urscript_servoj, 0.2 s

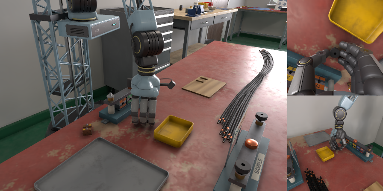R joints 40 51 -1 97 -1 32 37, 596 -456 25, 0 -3 -100, 23 -97 3, 29, tips 0 -28 176, 30 21 178, 0 24 179, -30 21 178. Torso joints 492. Camera 812 -1107 477, -29 84 -47, 94 34 3
servoj([0.6911, 0.8816, -0.0106, 1.6890, -0.0176, 0.5515, 0.6531])
rq_move(206)
set_thumb([0.000, -0.028, 0.176])
set_index([0.030, 0.021, 0.178])
set_middle([0.000, 0.024, 0.179])
set_ring([-0.030, 0.021, 0.178])
set_torso([0.492])

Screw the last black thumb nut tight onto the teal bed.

servoj([0.6865, 0.8730, -0.0147, 1.6920, -0.0274, 0.5562, 0.6458])
rq_move(237)
set_thumb([0.000, -0.001, 0.164])
set_index([0.030, 0.009, 0.173])
set_middle([0.000, 0.008, 0.173])
set_ring([-0.030, 0.010, 0.173])
